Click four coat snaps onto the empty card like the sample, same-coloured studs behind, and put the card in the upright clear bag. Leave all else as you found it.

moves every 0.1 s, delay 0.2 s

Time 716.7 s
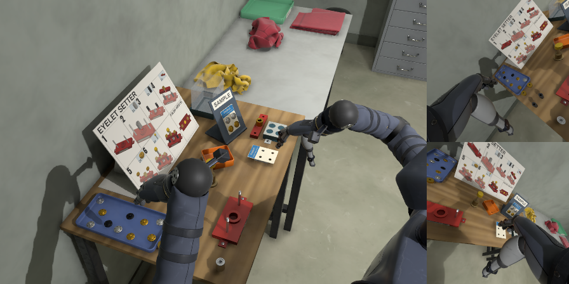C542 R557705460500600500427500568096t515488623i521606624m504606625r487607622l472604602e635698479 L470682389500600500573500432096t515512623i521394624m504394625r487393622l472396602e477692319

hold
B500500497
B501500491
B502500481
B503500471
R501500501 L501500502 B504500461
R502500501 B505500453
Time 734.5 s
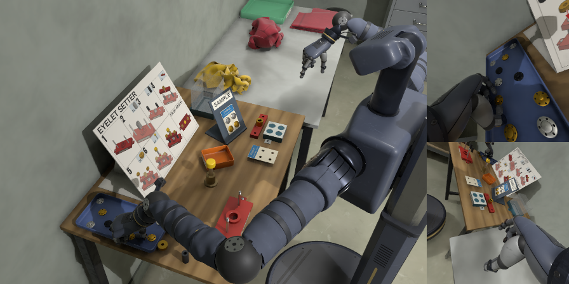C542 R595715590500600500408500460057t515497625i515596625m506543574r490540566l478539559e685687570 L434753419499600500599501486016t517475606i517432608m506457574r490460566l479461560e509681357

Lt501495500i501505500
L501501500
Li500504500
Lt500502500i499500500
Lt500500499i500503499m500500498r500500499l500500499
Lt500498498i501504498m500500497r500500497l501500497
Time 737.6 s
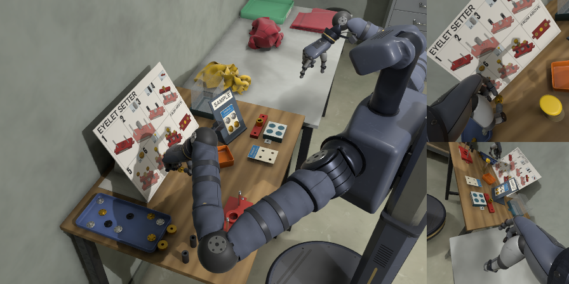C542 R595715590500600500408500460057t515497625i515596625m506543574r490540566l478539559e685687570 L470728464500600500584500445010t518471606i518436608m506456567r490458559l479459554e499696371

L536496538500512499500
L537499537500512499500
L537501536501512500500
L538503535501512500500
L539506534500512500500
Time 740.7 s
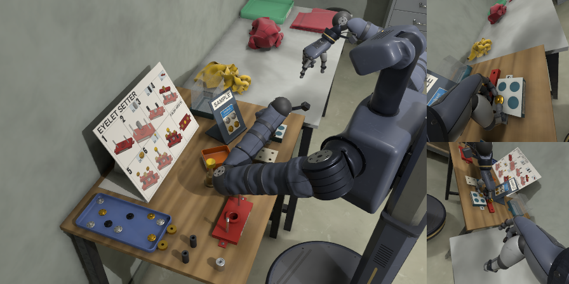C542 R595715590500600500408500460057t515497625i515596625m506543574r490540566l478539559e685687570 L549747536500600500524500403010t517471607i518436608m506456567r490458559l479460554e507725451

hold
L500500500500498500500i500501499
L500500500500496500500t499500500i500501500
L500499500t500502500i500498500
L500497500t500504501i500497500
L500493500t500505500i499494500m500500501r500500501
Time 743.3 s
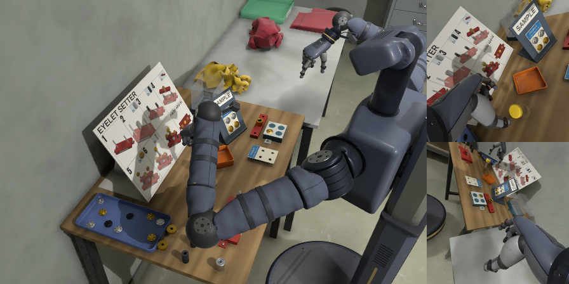C542 R595715590500600500408500460057t515497625i515596625m506543574r490540566l478539559e685687570 L484719478510599490556486418049t515497624i515409626m506456574r490460566l478461559e491703391

L460500464498494499500
L460503464498494499500
L460507464497494498500
L459509466497494499500
L459510468498494499500
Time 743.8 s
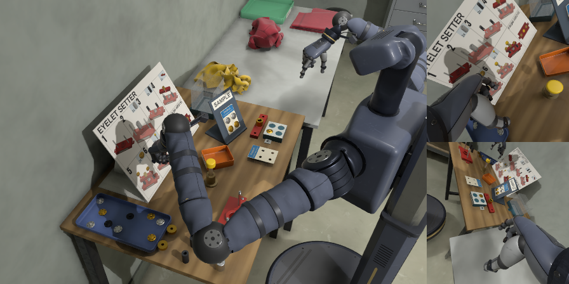C542 R595715590500600500408500460057t515497625i515596625m506543574r490540566l478539559e685687570 L462719458514598487564481426049t515497624i515409626m506456574r490460566l478461559e496695376

L458512469498494499500
L456512470498494499500
L455512473497494499500
L454513475497494499500
L454514477497494500500
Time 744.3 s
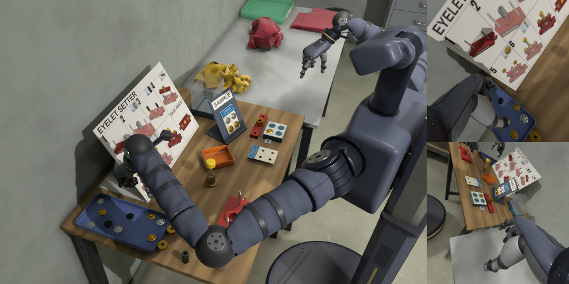C542 R595715590500600500408500461057t515497625i515596625m506543574r490540566l478539559e685687570 L440724440519597485571476434049t515497624i515409626m506456574r490460566l478461559e497694373

L453514479498495500500
L454515480
L457516481
L465516485499500501500
L475514490
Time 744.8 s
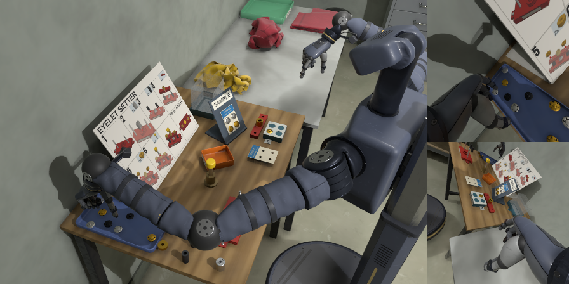C542 R595715590500600500408500461057t515497625i515596625m506543574r490540566l478539559e685687570 L415732428523596484576472441049t515497624i515409626m506456574r490460566l478461559e491697386

L487512495
L496510499
L499507501
hold
L500501500
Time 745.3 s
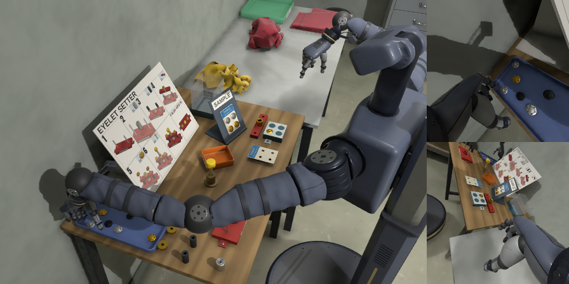C542 R595715590500600500408500460057t515497625i515596625m506543574r490540566l478539559e685687570 L406739424522596483576472441049t515497624i515409626m506456574r490460566l478461559e488695397

hold
hold
hold
L501507501
L501513501
L501512501
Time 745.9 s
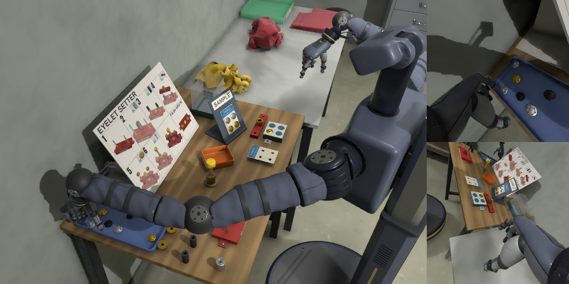C542 R595715590500600500408500460057t515497625i515596625m506543574r490540566l478539559e685687570 L406740424522596483576472441049t515497624i515409626m506456574r490460566l478461559e488696397

L501509500
L504504500
L508501499
L511500498
L510500498
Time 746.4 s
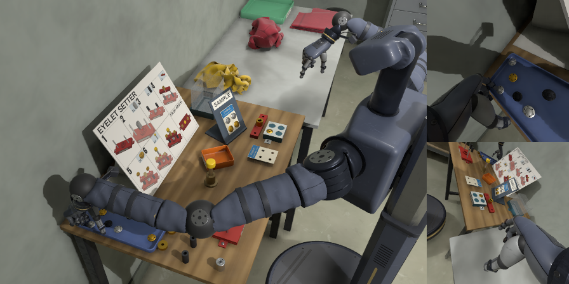C542 R595715590500600500408500460057t515497625i515596625m506543574r490540566l478539559e685687570 L407745424522596483576472441049t515497624i515409626m506456574r490460566l478461559e489699395

L506500499
hold
hold
hold
L499495500t500496497i500505493
L498491500t501490489i501510485
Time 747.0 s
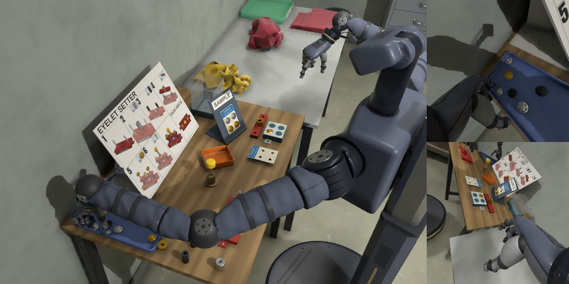C542 R595715590500600500408500460057t515497625i515596625m506543574r490540566l478539559e685687570 L411745424522596483576472441049t515497624i515409626m506456574r490460566l478461559e491700390

L496494503503497504500t500488483i501511483
L495501506506494509500i501509488e506504483
L494505506507492511500t500491491i501510495e510505478
L493506507508492512500t501490497i501509499
L494505508508493511500t500497499i500501499
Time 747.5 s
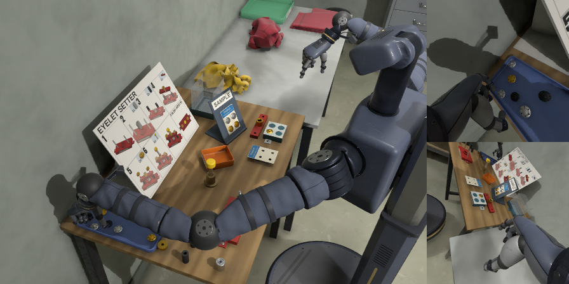C542 R595715590500600500408500460057t515497625i515596625m506543574r490540566l478539559e685687570 L409743425516598488580480444030t516484609i516422609m506456574r490460566l478461559e492700387

L495504506506495509500t500496499i500502499m500500497r500499498l501500498
L497504503503497505500t501500500i500502500m500500501r500500501l501500501
L499504501t501499500m500500501r500500501
L500503500i500500501
Lt500498499i500502499m500500499r500500499l500500499
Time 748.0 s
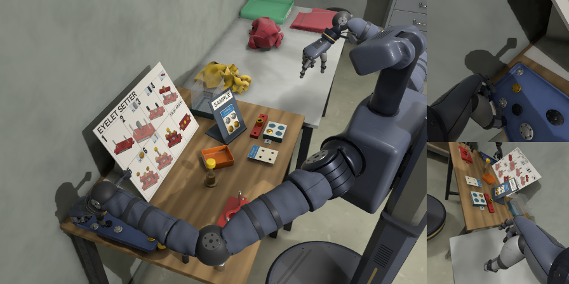C542 R595715590500600500408500460057t515497625i515596625m506543574r490540566l478539559e685687570 L405746429500600500588500452019t516477606i517430607m506456573r490460565l479461558e496703379

L500501500t500498500i500501500m500501500r499500500l499500500
Lt500499500i501503499m500500499r500500499l500500499
Li500500501m500500501r500500501l500500501
Lt500499500i500499500
L500501499500499500500
L499503497500496500500
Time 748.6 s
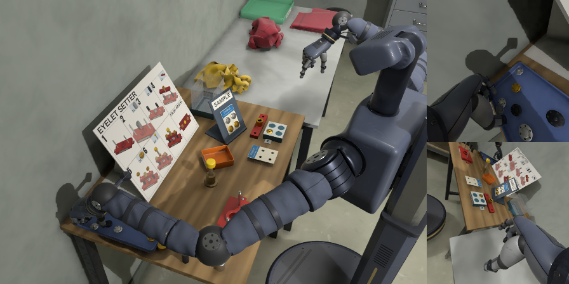C542 R595715590500600500408500460057t515497625i515596625m506543574r490540566l478539559e685687570 L405747429500600500588500452016t517475606i517433608m506457574r490460566l479461559e496703380

L498506496500493500500
L498508497500493500500
L499508499500495500500
L500509500
L500510500500499500500
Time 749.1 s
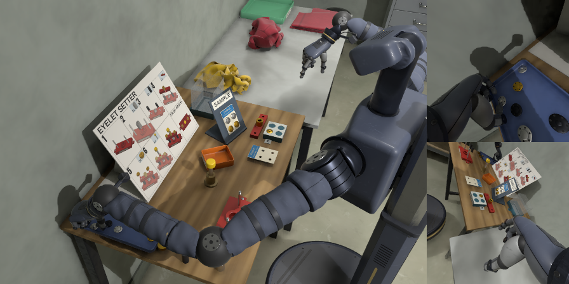C542 R595715590500600500408500460057t515497625i515596625m506543574r490540566l478539559e685687570 L404750427500600500592500460015t517474606i517431607m506457575r490460567l479461560e496704379

L500508500
L500504500
hold
hold
Lt500495500i500504500
hold
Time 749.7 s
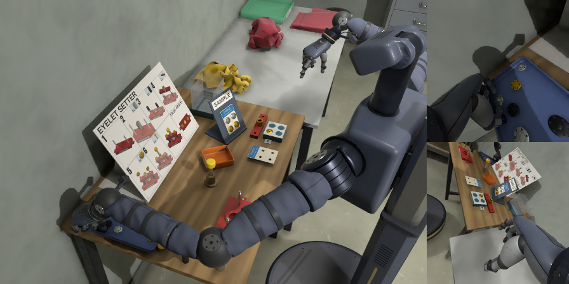C542 R595715590500600500408500460057t515497625i515596625m506543574r490540566l478539559e685687570 L404753427500600500592500461015t517474606i517431607m506457575r490460567l479461560e497705380

Li500504500
Li501504501
Lt500503500i500500501r500500499
Lt500501499i500502499m500500498r500500498l500500499
Lt500498498i500503498m500500497r500500497l501500497
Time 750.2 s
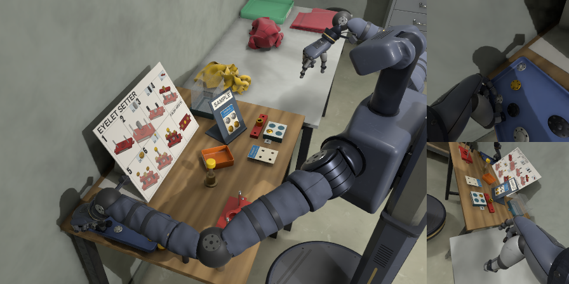C542 R595715590500600500408500460057t515497625i515596625m506543574r490540566l478539559e685687570 L404753428500600500592500461009t517470606i518435607m506457575r490460567l479461560e497705380

Lt501496498i501505498m500500497r500500497
Lt501496499m500500497r500500497
Lm500500497r500500497l501500497
L500500499m500500497r500500497
L500498499m500500497r500500497
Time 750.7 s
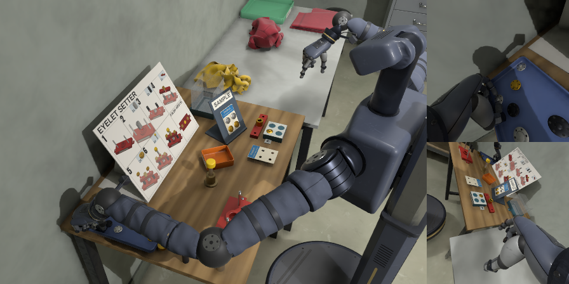C542 R595715590500600500408500460057t515497625i515596625m506543574r490540566l478539559e685687570 L404753427500600500592500461010t517471606i518436607m506456572r490460563l479461557e497705380

L500493500m500500497r500500497l500500498
L500487500t500498499i500503499m500500497l500500498
L507485502t500499499i500502499r499499499l500499499
L519485506r499498500l500499500
L532484510500502500500m500500501l500499501
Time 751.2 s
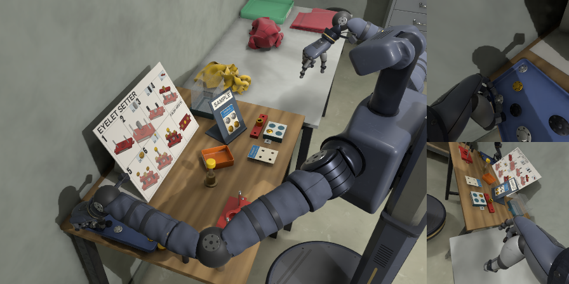C542 R595715590500600500408500460057t515497625i515596625m506543574r490540566l478539559e685687570 L405750427500600500592500462010t518471606i518436607m506456566r491460559l479461553e497704379

L541481514500505500500r500499501
L545480516500507500500
L546481518501507499500t500498499i501503499
L546482520501507499500i501504499m500500499r500499499l500500499
L545482523500507499500t500497499m500499498r500499498
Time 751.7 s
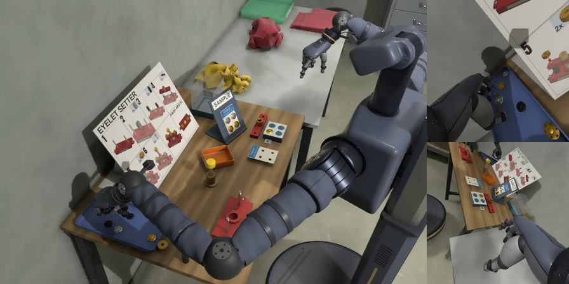C542 R595715590500600500408500460057t515497625i515596625m506543574r490540566l478539559e685687570 L424740434499600500589501455010t518471606i518436607m506456567r490459560l479459554e502697367

L544483525500507499500i501505498l500499498
L543484527500507499500m500499498r500499498l500499498
L542485528500507499500t500495498i501506498m500500498r500499498
L541486530500507499500
L539488533501507499500e491512514
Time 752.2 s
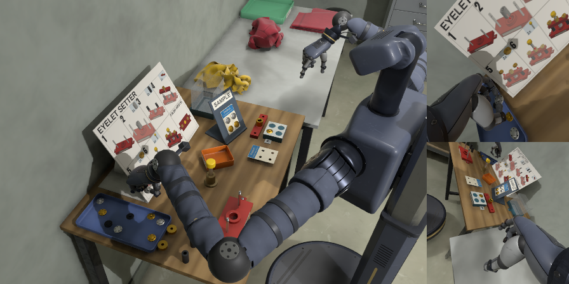C542 R595715590500600500408500460057t515497625i515596625m506543574r490540566l478539559e685687570 L446732446499600500584500445010t518471607i518436608m506455565r490458558l478459552e505689362

L538490535501507500500
L537491536500507500500
L537493537500507499500
L537495538500507499500
L538497538500507500500
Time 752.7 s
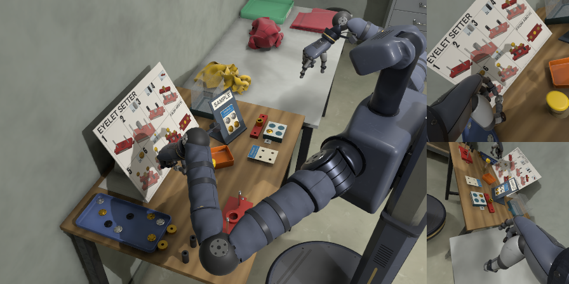C542 R595715590500600500408500460057t515497625i515596625m506543574r490540566l478539559e685687570 L469725466500600500575500434010t517471607i518436608m506455563r490457556l478458551e500697370

L538498537500507500500
L538500536500507500500t500496498i500505497
L538502536500507500500
L538504536500507499500t500498499i500503498m500500501r500501501l501500501
L538505536500507499500m500500503r500501502l501501502
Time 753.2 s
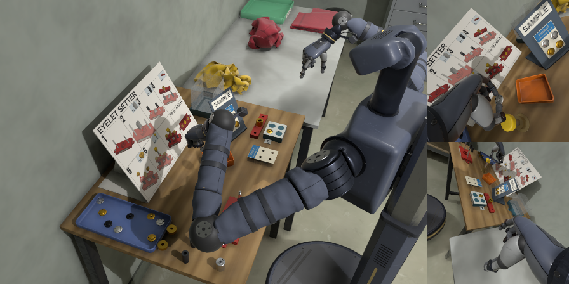C542 R595715590500600500408500460057t515497625i515596625m506543574r490540566l478539559e685687570 L489724486500600500566500425010t517471607i518436608m506455563r490457556l478458551e493709392

L538506536500507500500r500501503
L539508535500507500500m500501503l500501502e502508545
L539509535501506500500
L538510534501506500500
L538511534500507500500
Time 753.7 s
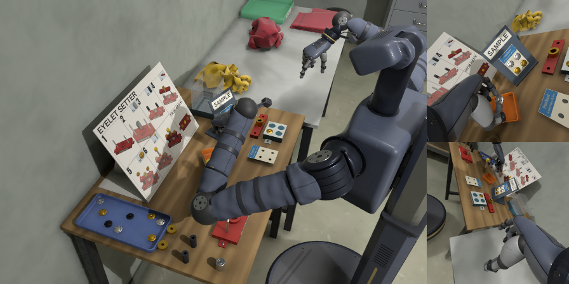C542 R595715590500600500408500460057t515497625i515596625m506543574r490540566l478539559e685687570 L510728506500600500555500417010t517471607i518436608m506456567r490458559l479460554e492715418

L538511534500507500500
L538511534501507500500
L538512534501506500500
L538513534500506500500
L538514533500504500500
